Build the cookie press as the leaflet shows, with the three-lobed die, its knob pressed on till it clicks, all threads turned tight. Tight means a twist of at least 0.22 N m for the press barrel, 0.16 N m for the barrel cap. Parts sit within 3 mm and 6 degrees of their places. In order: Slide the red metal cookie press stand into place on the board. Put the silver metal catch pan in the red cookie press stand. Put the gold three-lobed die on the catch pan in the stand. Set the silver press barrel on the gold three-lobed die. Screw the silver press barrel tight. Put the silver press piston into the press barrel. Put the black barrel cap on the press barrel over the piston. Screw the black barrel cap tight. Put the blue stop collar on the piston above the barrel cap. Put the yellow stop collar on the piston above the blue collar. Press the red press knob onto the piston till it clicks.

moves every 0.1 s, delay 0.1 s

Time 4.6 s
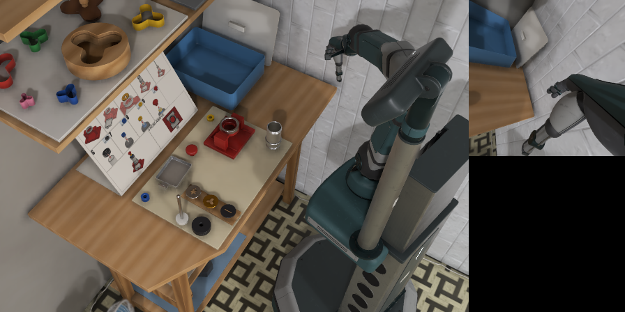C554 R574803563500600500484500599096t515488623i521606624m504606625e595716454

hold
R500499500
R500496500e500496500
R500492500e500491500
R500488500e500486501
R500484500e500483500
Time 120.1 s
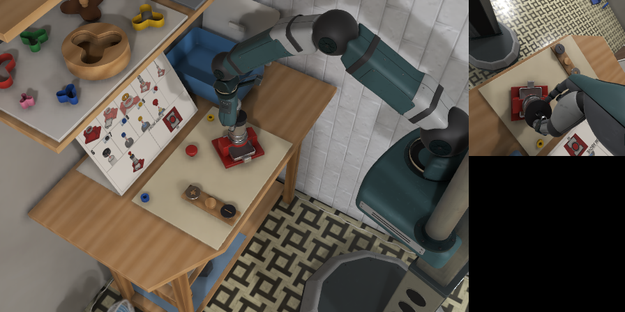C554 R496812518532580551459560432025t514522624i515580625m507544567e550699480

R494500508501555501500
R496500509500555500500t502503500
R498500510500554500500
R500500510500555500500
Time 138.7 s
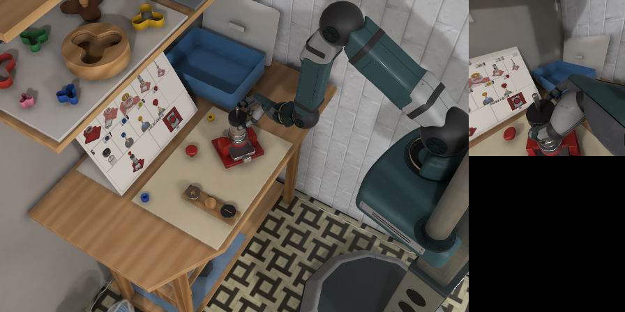C554 R499817521421561491489500599042t515508624i515586626m506544574e556700490

hold
R497498501503494487500
R495497501505487474500t500505500i501496500m500500499
R495495501508480468500t500511500i501490500m500500497
R495496501511474467500t501517499i502484499
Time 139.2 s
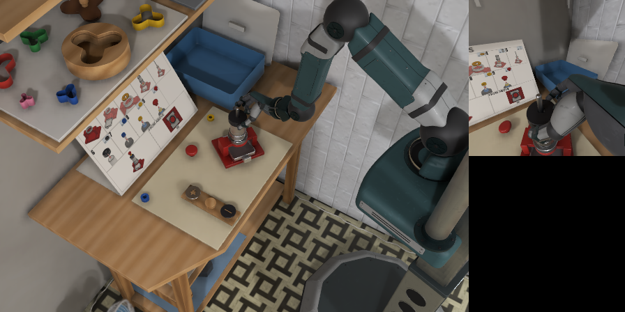C554 R498817521446583485471499596037t516511624i515582626m506544573e559692486

R495497500512473472500t500497500i500504500m500500501
R496497500511475478500t499500500i500498500
R498498500506485488500t499508499i500490499m500500501
R499499500502495496500t500517498i501481497m500500497
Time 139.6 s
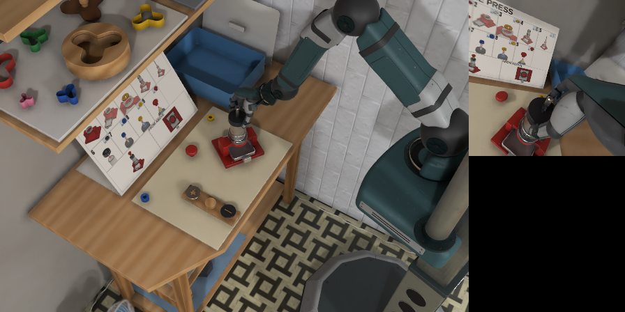C554 R498816522479597486442500581036t516510625i516580626m506544573e561688484

Rt500519497i501481496
R500500500499501501500t501520497i502480496m500500497
R501500500496508506500t500520497m500500497
R503501500493515512500m500500497
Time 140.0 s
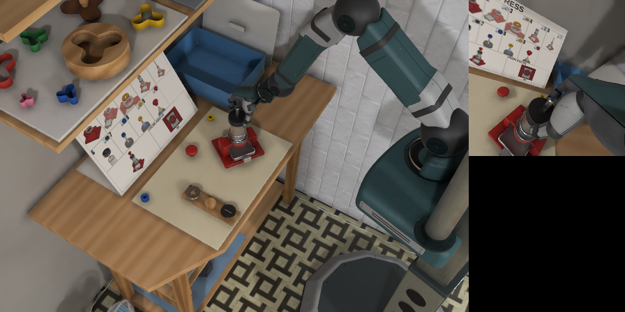C554 R498816522477596485445500583034t515512624i515577625m506544569e561688484

R504502500491520517500m500500497
R505502500491521520500
R505503500492520523500t503520497m500500497
R505504500493518526500
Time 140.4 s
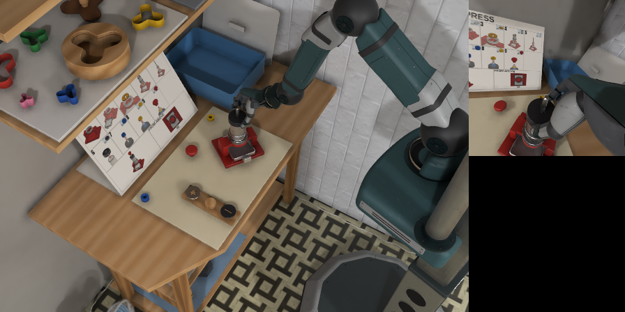C554 R498816521450585484469500595033t514512624i516578625m506544567e560691486

R504503499494515525500
R503503500496511522500m500501498
R502502500498506514500
hold
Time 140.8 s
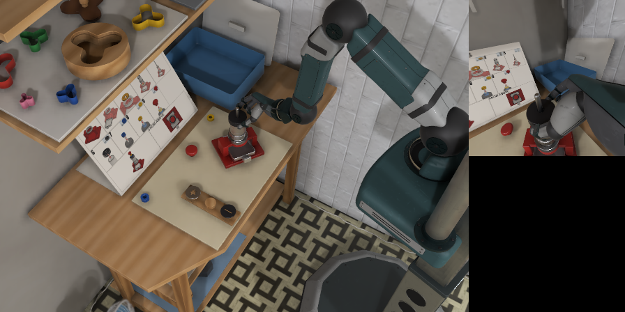C554 R499817521421561491489500599034t515512624i515578625m506545564e556700490

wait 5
R500500501
hold
hold
Rt501510499i500490499
